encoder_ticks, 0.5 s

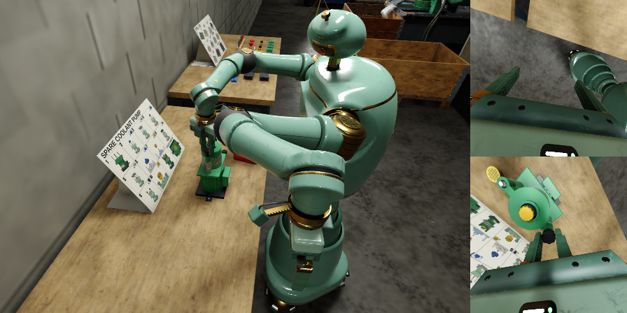R joints 108 -10 -99 67 -108 102 -16, 469 109 241, 0 0 -100, -86 51 0, 25. L joints 111 14 68 109 25 129 5, 205 579 360, 0 0 -100, 0 -100 0, 110. Torso joints 318. Base. Camera 299 899 853, 7 -78 -63, -99 -10 2
3281,1936,926,2805,816,3213,1865,25,3309,2208,2821,3293,2329,3520,2108,110,318,0,0,2048

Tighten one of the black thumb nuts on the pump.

3251,1936,966,2798,752,3251,2624,0,3308,2208,2822,3292,2329,3521,2109,110,318,0,0,2048
